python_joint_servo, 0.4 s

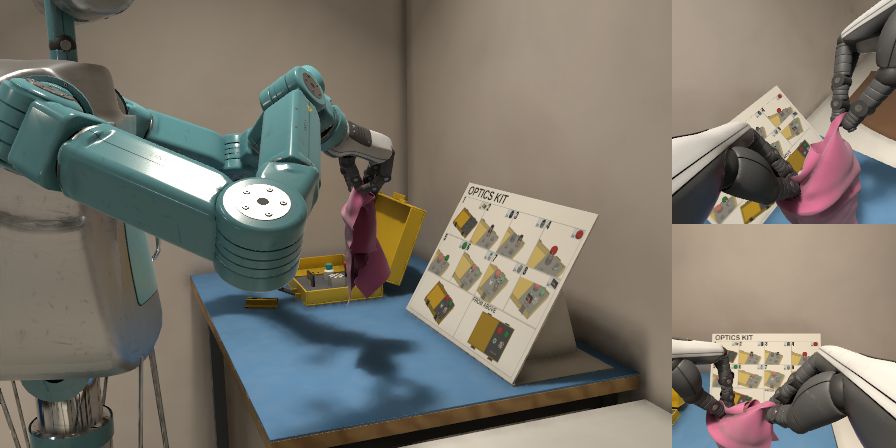R joints 66 33 -53 124 43 -79 97, 480 -20 326, 9 66 -74, 99 -14 0, 0, tips 16 38 125, 21 49 125, 5 46 124. L joints 66 30 -48 113 52 -90 55, 494 76 288, -5 -25 -97, -98 21 0, 0, tips 15 -40 125, 21 -53 126, 5 -51 125. Torso joints 381. Base. Camera 249 -1112 480, 16 97 -19, 98 -17 -3
right.servo_j([1.154, 0.569, -0.931, 2.157, 0.752, -1.378, 1.688])
right.gripper.move(0.000)
right.move_thumb(0.016, 0.038, 0.125)
right.move_index(0.021, 0.049, 0.125)
right.move_middle(0.005, 0.046, 0.124)
left.servo_j([1.153, 0.525, -0.836, 1.972, 0.905, -1.573, 0.968])
left.gripper.move(0.000)
left.move_thumb(0.015, -0.040, 0.125)
left.move_index(0.021, -0.053, 0.126)
left.move_middle(0.005, -0.051, 0.125)
torso.move(0.381)
base.move(0.000, 0.000, 0.000)

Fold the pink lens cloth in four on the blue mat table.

right.move_thumb(0.018, 0.067, 0.112)
right.move_index(0.019, 0.030, 0.116)
right.move_middle(0.005, 0.040, 0.120)
left.gripper.move(0.028)
left.move_thumb(0.015, -0.025, 0.124)
left.move_index(0.021, -0.069, 0.125)
left.move_middle(0.004, -0.068, 0.125)
